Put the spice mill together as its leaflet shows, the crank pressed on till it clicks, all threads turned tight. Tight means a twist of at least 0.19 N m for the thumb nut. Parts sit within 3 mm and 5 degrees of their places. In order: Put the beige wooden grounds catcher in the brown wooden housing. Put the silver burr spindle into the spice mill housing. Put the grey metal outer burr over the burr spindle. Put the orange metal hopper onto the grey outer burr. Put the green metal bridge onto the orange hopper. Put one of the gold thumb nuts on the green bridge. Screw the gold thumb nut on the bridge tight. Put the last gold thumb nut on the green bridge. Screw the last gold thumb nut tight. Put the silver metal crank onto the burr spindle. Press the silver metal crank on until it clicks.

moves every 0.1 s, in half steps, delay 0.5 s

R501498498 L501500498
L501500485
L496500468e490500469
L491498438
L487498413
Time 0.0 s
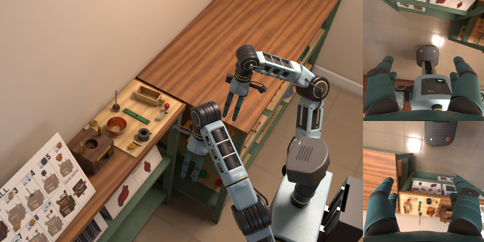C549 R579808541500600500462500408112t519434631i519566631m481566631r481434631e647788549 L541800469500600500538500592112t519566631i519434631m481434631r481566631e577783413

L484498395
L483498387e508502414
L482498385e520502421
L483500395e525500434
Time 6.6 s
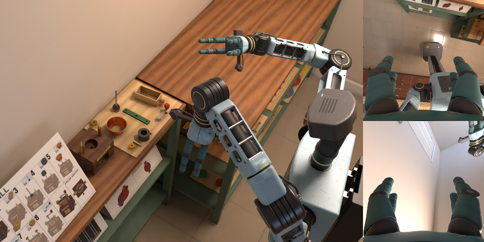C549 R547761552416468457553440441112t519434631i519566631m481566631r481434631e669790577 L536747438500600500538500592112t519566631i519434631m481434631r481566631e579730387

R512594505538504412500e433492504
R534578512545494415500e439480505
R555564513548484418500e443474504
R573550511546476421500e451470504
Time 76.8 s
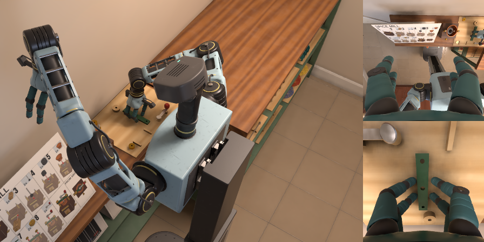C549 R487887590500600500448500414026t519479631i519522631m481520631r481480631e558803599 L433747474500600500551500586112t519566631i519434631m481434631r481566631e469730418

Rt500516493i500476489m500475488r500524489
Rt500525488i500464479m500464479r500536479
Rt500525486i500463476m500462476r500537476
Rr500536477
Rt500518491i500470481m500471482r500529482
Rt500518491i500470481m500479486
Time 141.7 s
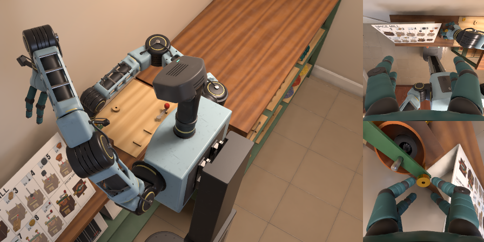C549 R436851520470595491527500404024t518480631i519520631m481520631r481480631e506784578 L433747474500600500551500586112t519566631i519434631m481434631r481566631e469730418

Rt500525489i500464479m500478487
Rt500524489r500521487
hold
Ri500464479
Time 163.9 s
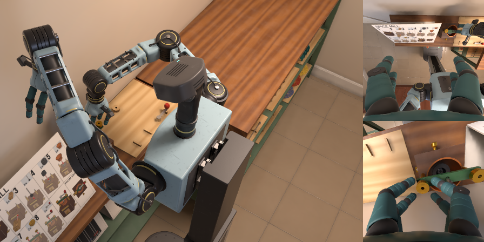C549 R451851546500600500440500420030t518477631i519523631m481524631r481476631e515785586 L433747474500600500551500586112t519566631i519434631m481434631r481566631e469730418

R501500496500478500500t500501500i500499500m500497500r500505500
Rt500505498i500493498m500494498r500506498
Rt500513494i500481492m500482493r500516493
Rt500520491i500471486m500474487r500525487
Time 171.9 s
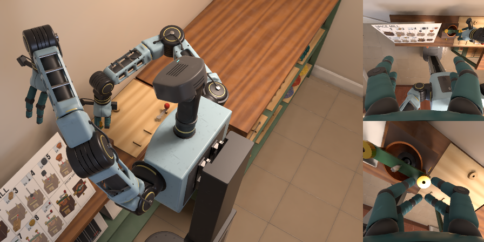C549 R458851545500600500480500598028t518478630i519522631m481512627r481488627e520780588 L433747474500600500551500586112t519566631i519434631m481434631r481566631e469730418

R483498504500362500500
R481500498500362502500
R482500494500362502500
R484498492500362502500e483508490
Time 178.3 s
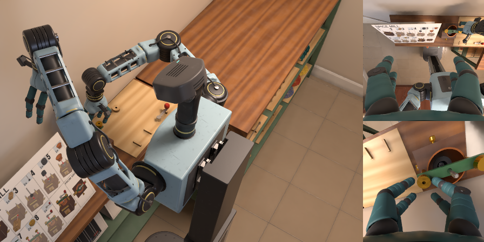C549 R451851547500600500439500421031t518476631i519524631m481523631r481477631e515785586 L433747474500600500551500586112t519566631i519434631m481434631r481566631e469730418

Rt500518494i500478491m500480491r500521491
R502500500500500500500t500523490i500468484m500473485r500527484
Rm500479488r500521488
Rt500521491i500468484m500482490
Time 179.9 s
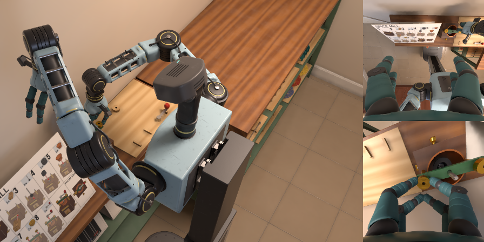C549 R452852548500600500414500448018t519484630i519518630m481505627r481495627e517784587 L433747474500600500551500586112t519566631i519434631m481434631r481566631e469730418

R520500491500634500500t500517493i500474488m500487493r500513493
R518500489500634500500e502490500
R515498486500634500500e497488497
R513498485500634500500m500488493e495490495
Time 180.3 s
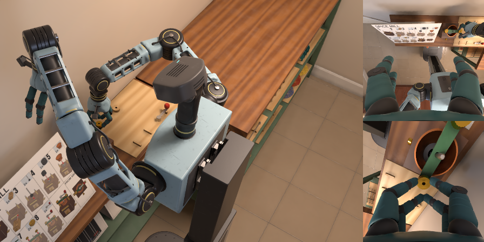C549 R455852548500600500403500525018t518484631i519518631m481505627r481495627e519783588 L433747474500600500551500586112t519566631i519434631m481434631r481566631e469730418

R508498482500634500500r500512493e492492494
R506500482498634500500i500475488m500488494e490494492
R504500483498620500500t500509497i500487495m500494497r500506497e487490489
R503498487500594500500t501500500i500501500m500499500r500501500
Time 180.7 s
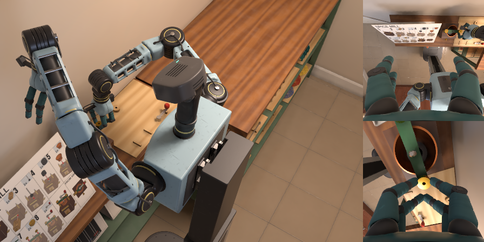C549 R457852546500600500450499587018t518484631i519518631m481506627r481495627e520781589 L432747474500600500551500586112t519566631i519434631m481434631r481566631e469730418

R505498495500538500500t500498500i500502500m500502500r500498500
R507498504500464500500t500496500i500504500m500504500r500496500
R508500515500404500500t499494500i500505500m500510501r500490501
R507500521500372500500t500494500i500505500m500512503r500488503e511512510
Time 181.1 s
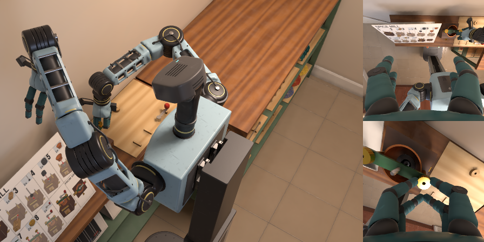C549 R458852543499600500527500596018t518484631i519518631m481506627r481495627e518780587 L432747474500600500551500586112t519566631i519434631m481434631r481566631e469730418

R503500522500364500500t500497500i500502500m500512503r500488503e510508508
R499500521500364500500i500499500m500509503r500491503e508508506
R494498518500362500500t500501500e503508503
R490498517502362500500i500499500r500496501e498510500
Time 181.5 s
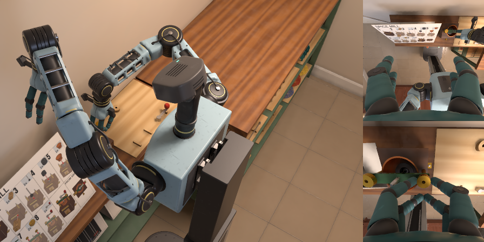C549 R458852542500600500538500592025t519480631i519522631m481508627r481492627e519780588 L433747474500600500551500586112t519566631i519434631m481434631r481566631e469730418

R487498514502362500500e493510498
R484500510500362500500m500501500e491512496
R483500506500362500500m500501500e488510495
R480500503500362500500e485506491
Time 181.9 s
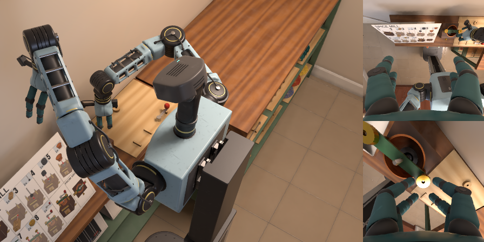C549 R458852546500600500460500592032t519476631i519524631m481521630r481479631e520782589 L433747474500600500551500586112t519566631i519434631m481434631r481566631e469730418

R481498497500362502500
R482498492500364502500
R483498490500364502500
R486500487500362500500e480504486
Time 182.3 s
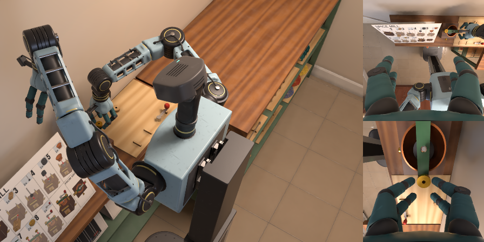C549 R456852549500600500405500532031t519477631i519524631m481523631r481477631e519783588 L433747474500600500551500586112t519566631i519434631m481434631r481566631e469730418

R489500482500362500500t500505500i500495500m500495500r500505500
R493498479500362500500
R496498483500388502500t500505500r500505500
R500498490500432502500t499500500i500495500m500495500r500505500
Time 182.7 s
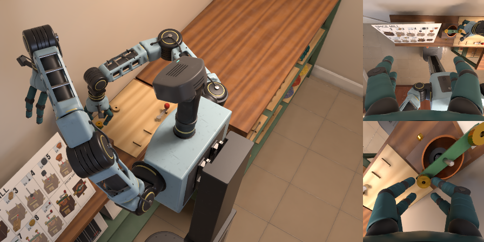C549 R452852548500600500408500461031t519477631i519524631m481523631r481477631e517784587 L433747474500600500551500586112t519566631i519434631m481434631r481566631e469730418

Rt500499500i500495500m500495500r500505500
Rt500504499i500495499m500495499r500505499
Rt500513495i500483493m500485493r500516493
R502500500500500500500t500520492i500473486m500475487r500525487
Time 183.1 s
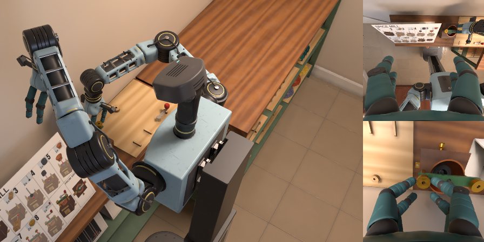C549 R450852545500600500476500403024t519480631i519520631m481520631r481480631e514786585 L433747474500600500551500586112t519566631i519434631m481434631r481566631e469730418

Rt500521490i500470483m500475485r500526485
R503498503500524500500t500521491i500469483m500481489r500519489
R504498509500566500500e505492503
R508498515500604500500e507488504
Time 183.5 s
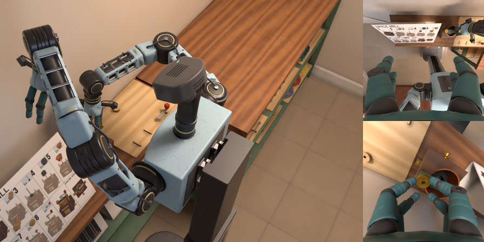C549 R449852544500600500496500400021t518481631i519518631m481515631r481485631e514786585 L433747474500600500551500586112t519566631i519434631m481434631r481566631e469730418

R513498518500624500500
R516498517500630500500
R518498514500632500500
R521498509500632500500e512492507
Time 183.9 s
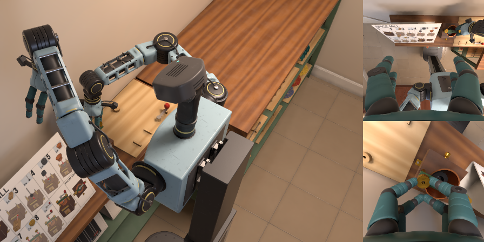C549 R449852545500600500489500401017t518483630i519517631m481505626r481495627e514786585 L433747474500600500551500586112t519566631i519434631m481434631r481566631e469730418

R522498507500632500500e512492507
R523498503500632498500e512492507
R522498499498632499500e512494507
R523498494498632500500e509490504
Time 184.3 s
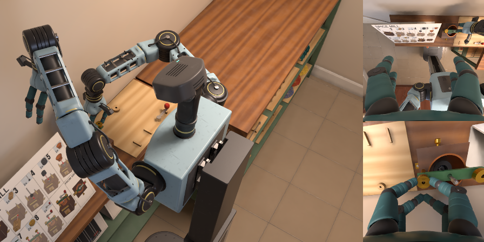C549 R451852548499600500426500433017t518483630i519517631m481505626r481495627e517785587 L432747474500600500551500586112t519566631i519434631m481434631r481566631e469730418

R520498491500632500500
R519498487500632500500
R517498484500632500500
R512498483500632500500e497490497
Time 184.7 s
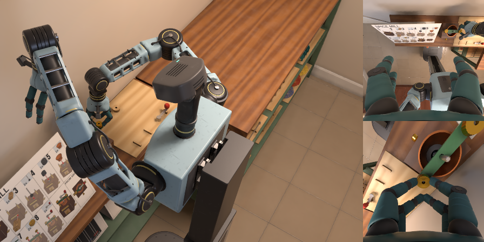C549 R454852549500600500400500507017t518483630i519517631m481505626r481495627e519784588 L433747474500600500551500586112t519566631i519434631m481434631r481566631e469730418

R510498481498632500500e492486492
R505498480498632500500
R501498479498632500500
R500498482500616500500t500511496i500483493m500491495r500509495
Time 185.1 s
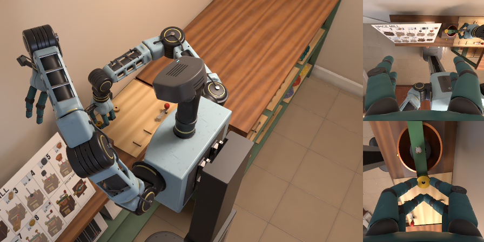C549 R457852547500600500435500576017t518483630i519517631m481505626r481495627e520782589 L433747474500600500551500586112t519566631i519434631m481434631r481566631e469730418

R499498486500592500500t500499500i500499500m500499500r500501500
R501498494500534500500t500498500i500502500m500502500r500498500
R505498505500462500500t500496500i500504500m500504500r500496500e502498501
R508498515500402500500t500495500i500505500m500510501r500490501
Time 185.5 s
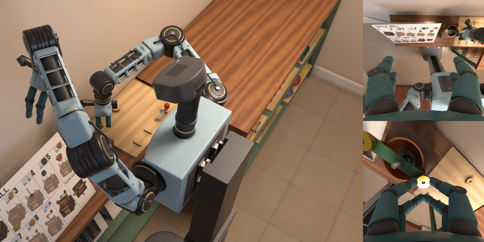C549 R458852544500600500509500600017t518483630i519517631m481505626r481495627e519780588 L433747474500600500551500586112t519566631i519434631m481434631r481566631e469730418

R507500519500372500500t500494501i500505500m500512503r500488503
R503500520500364500500t500498500i500503500m500512503r500488503
R497500521500362500500m500509503r500491503e508508506
R493500520500362500500t500501500e503508503
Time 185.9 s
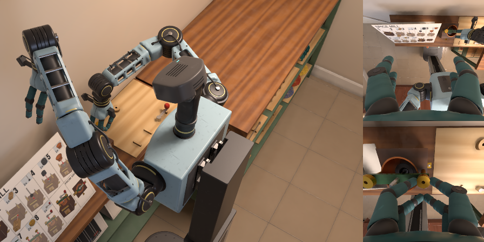C549 R458852542500600500551500586022t518481630i519519631m481507627r481493627e518780587 L433747474500600500551500586112t519566631i519434631m481434631r481566631e469730418

R490498517500362500500r500496501e500508502
R487498514500362500500e496508499
R486498510500362500500m500501500e493510498
R483500506500362502500m500501500e488506493
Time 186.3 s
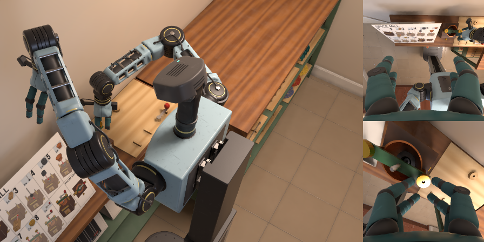C549 R459852545500600500480500598031t518476631i519524631m481519629r481482630e520782589 L433747474500600500551500586112t519566631i519434631m481434631r481566631e469730418

R482500500500364502500
R481500497500364502500
R482498492500362500500
R483498490500362500500e481508488
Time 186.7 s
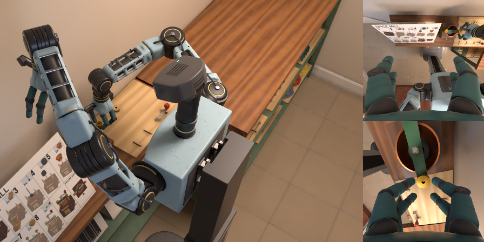C549 R456852548500600500414500551031t518477631i519524631m481522631r481477631e520783589 L433747474500600500551500586112t519566631i519434631m481434631r481566631e469730418

R486498487500362500500e480500486
R490498484500362502500t500504500i500495500m500496500r500505500
R493500479500362502500
R496500483500388502500t500505500m500496500
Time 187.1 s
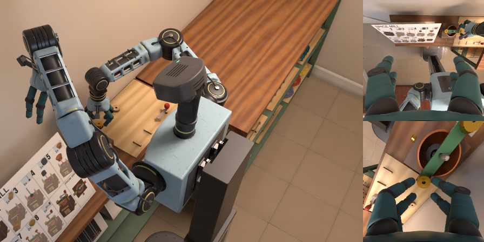C549 R453852549500600500404500471031t518477631i519524631m481523631r481477631e517785587 L433747474500600500551500586112t519566631i519434631m481434631r481566631e469730418

R499500488500432500500t500505500i500495500m500496500r500505500
Rt501500500i500499500m500496500r500505500
Rm500496500
Rt500505498i500493497m500495498r500505498
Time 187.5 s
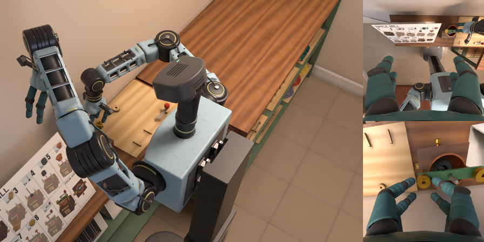C549 R450852546500600500457500410027t518478631i519522631m481522631r481478631e515786586 L433747474500600500551500586112t519566631i519434631m481434631r481566631e469730418

Rt500514495i500480492m500484493r500516493
R503498503500524500500t500521491i500470486m500475487r500526486
R504498509500566500500t500522490i500469484m500475486r500525485e505494503
R508498515500604500500i500469484m500482490r500518489e507490504
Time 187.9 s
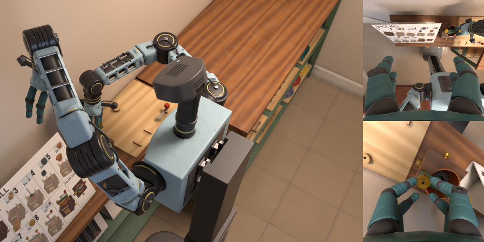C549 R449852545500600500496500400023t519480631i519520631m481517631r481484631e514786585 L433747474500600500551500586112t519566631i519434631m481434631r481566631e469730418

R511498518500624500500t500519492i500472486m500485492r500515491e512488507
R513498518500632500500t500521491i500469484m500483490r500517490
R516498515500632500500
R517498512502634500500
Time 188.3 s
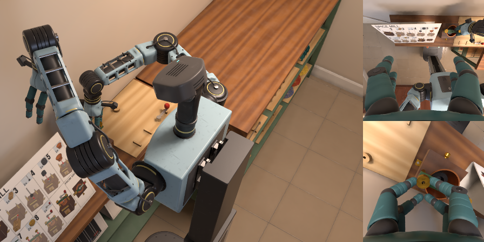C549 R450852545500600500489500401019t519482630i519518631m481506627r481495627e514786585 L433747474500600500551500586112t519566631i519434631m481434631r481566631e469730418

R519498510500634500500e515490509
R522498505500634500500
R523498503500632500500
R522498499500632498500
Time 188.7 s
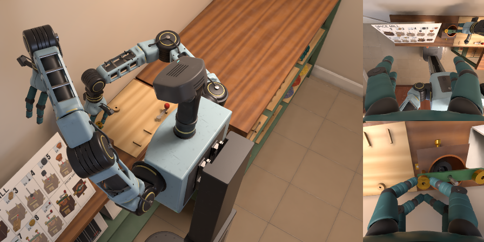C549 R451852547500600500426500433018t519483630i519517631m481506627r481496626e517785587 L433747474500600500551500586112t519566631i519434631m481434631r481566631e469730418

R521498495500632498500e507490502
R520498491500632500500e504488501
R518498487500634500500e502488500
R515498486500634500500t499519492i501469484e500490498
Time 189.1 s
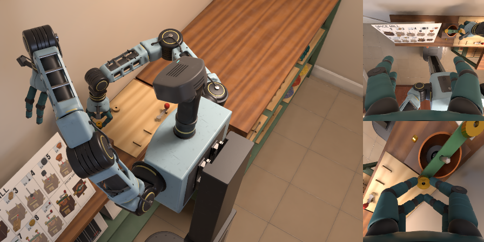C549 R454852548499600500400499506018t519484630i519518631m481506626r481496627e519784588 L433747474500600500551500586112t519566631i519434631m481434631r481566631e469730418

R512498483498634500500i501469484e495492495
R510498481500632500500i501469484e492492494
R505498480500632500500i501469484e490492492
R504498483500618500500t500510496i501483493m500491495r500509495e487496491
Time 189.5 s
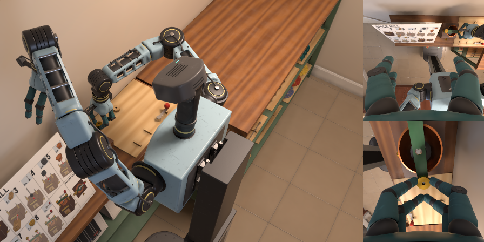C549 R457852547500600500434499575018t519484630i519518631m481506626r481496627e520782589 L432747474500600500551500586112t519566631i519434631m481434631r481566631e469730418

R502498485498594500500t501500500i500501500m500501500r500501500e490496492
R504498493498536500500t500498500i500502500m500502500r500498500
R509498504500462500500t500496500i500504500m500504500r500496500
R510498514500402500500t500496500i500504500m500504500r500495500
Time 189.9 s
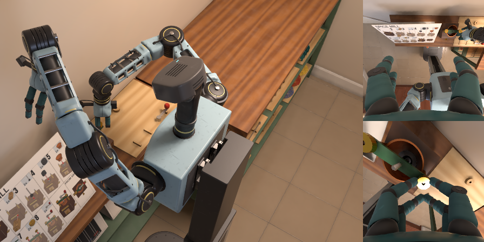C549 R458852544500600500498500600018t519483630i519517631m481506626r481496627e519781588 L432747474500600500551500586112t519566631i519434631m481434631r481566631e469730418

R507500519500372500500m500503500e510508508
R503500522500364500500t500499500i500501500m500506502r500492502e510508508
R497500521500362500500m500508503r500490503e505508505
R494500518500362500500t500499500i500501500m500510503r500489503e503510503
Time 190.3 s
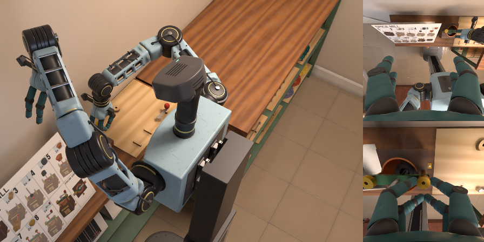C549 R458852542500600500552500585022t519481630i519520631m481508627r481494627e518780587 L433747474500600500551500586112t519566631i519434631m481434631r481566631e469730418

R489500515500362500500r500491502e498510500
R487498514500362502500t500499501m500506502r500494502e496510499
R484498510500362502500e493510498
R483498506502362501500e488506493
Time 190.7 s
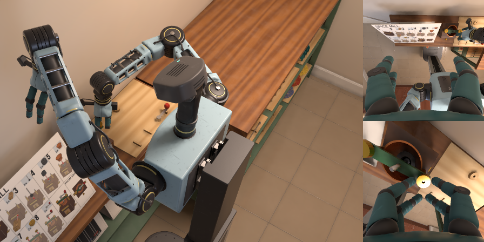C549 R459852545500600500490500599029t519478630i519523631m481512627r481489627e520781588 L433747474500600500551500586112t519566631i519434631m481434631r481566631e469730418

R482500502502364500500r500499500e485508491
R481500498502364500500m500501500e483508490
R482498494500362500500e483508490
R483498490500362500500e483510490
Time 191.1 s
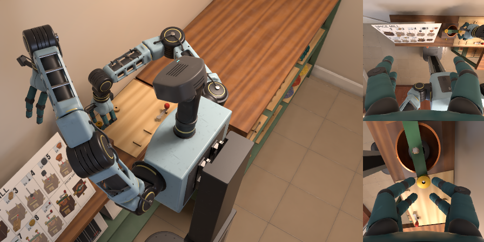C549 R456852548500600500414500551031t519477631i519524631m481522630r481478631e520783589 L433747474500600500551500586112t519566631i519434631m481434631r481566631e469730418

R486498485500362500500e483506488
R489500482500362502500t500506500i500495500m500495500r500505500e483504488
R493500479500362502500
R496498483500388502500m500495500
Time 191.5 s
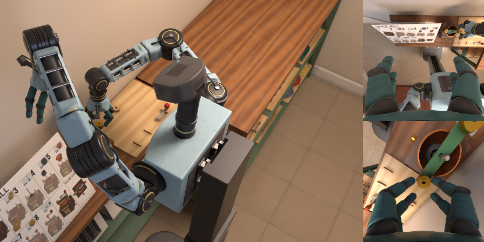C549 R453852549500600500404500471031t519477631i519524631m481523631r481477631e517784587 L433747474500600500551500586112t519566631i519434631m481434631r481566631e469730418

R500498490500432500500t500501500i500495500m500495500r500505500
Ri500495500m500495500r500505500
Rt500502500i500499500m500499500r500501500
Rt500510496i500488495m500489495r500511495
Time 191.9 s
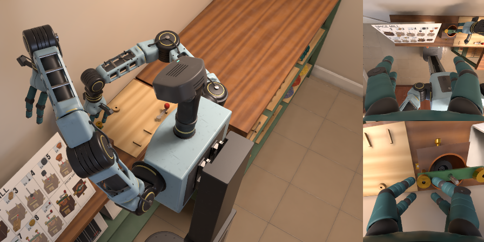C549 R450852546500600500457500410027t519479631i519522631m481522631r481478631e515785585 L433747474500600500551500586112t519566631i519434631m481434631r481566631e469730418

Rt500518492i500476489m500478489r500521489
R503500503500524500500t500522490i500470485m500473485r500526486
R504498509500566500500i500470485m500480489
R507498513500604500500i500469484r500517491e507492504
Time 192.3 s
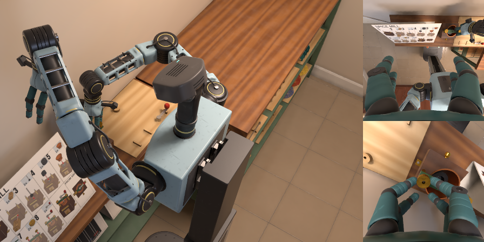C549 R449852545500600500496500400022t519481632i519519632m481516631r481484631e514786585 L433747474500600500551500586112t519566631i519434631m481434631r481566631e469730418

R512498516500624500500i500470484
R516498515500630500500m500484491r500516491
R517498512500632500500i500471485r500515491
R519498510500632500500t500519492m500485492r500515492e515490509
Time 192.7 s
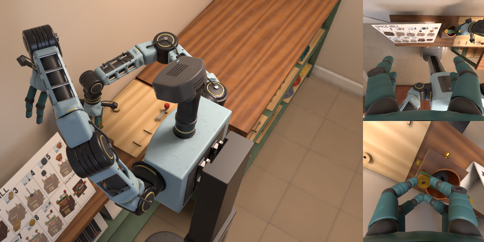C549 R449852545500600500489500401018t519484630i519518631m481505626r481494626e514786585 L433747474500600500551500586112t519566631i519434631m481434631r481566631e469730418

R522498505500632500500i500472486r500514492
R523498501500632500500
R522498499500632500500t500518492m500486492
R521498495500632500500t500518493i500473487r500513493e509490504
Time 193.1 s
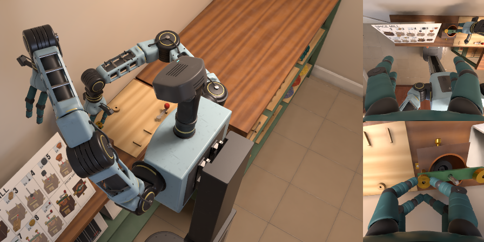C549 R451852548500600500426500433017t519484630i519518631m481505626r481495626e517785587 L433747474500600500551500586112t519566631i519434631m481434631r481566631e469730418

R520498491498632500500
R518498487498632500500t500517493m500487493
R515498486498632499500
R512498483500632498500i500474488r500512494e495490495
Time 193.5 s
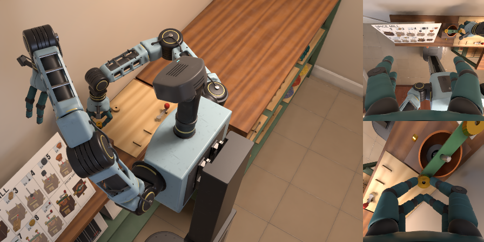C549 R454852549499600500400499506018t519484630i519518631m481505627r481495626e519784589 L433747474500600500551500586112t519566631i519434631m481434631r481566631e469730418

R510498481500632500500e492488494
R505498480500632500500t500516494i500475488m500488494e490488492
R501498479500632500500r500511494e487492491
R500498482498618500500t500508497i500487495m500494497r500506497e487490489
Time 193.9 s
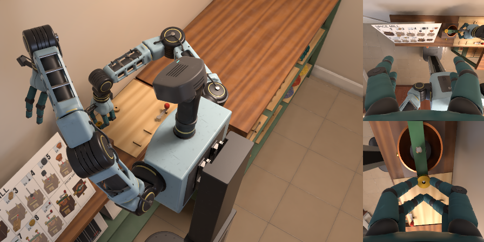C549 R457852547499600500435499576018t519484631i519518631m481505627r481495627e520783589 L433747474500600500551500586112t519566631i519434631m481434631r481566631e469730418

R499498486500592500500t500500499i500500501m500500499r500499500e490494492
R501498496500534500500t500498500i500502500m500502500r500498500
R505498505500462500500t500496500i500504500m500504500r500496500
R508498515500402502500t500494500i500506499m500510501r500490501
